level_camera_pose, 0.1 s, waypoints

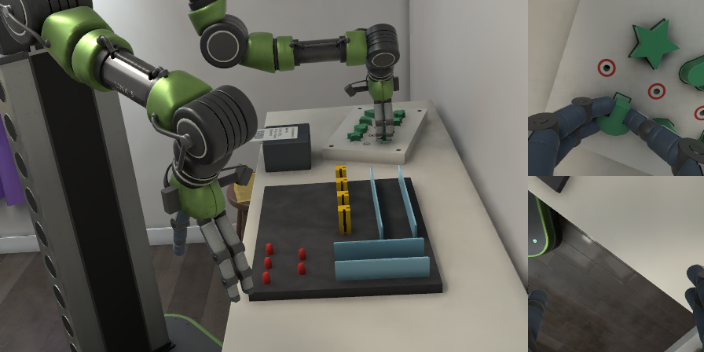R -128 482 756, 0 100 0, 63 0 -78, 126, tips 0 -75 146, 12 74 147, -12 74 147. L 226 604 1472, 1 100 -5, 5 5 100, 13, tips 0 14 144, 12 -10 144, -12 -20 146. Base. Camera 656, -4 42 90, 99 11 0
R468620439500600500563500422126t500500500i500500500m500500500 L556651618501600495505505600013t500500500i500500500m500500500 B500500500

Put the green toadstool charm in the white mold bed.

L556652618501600495505505600000t500485494i500501500m500524489
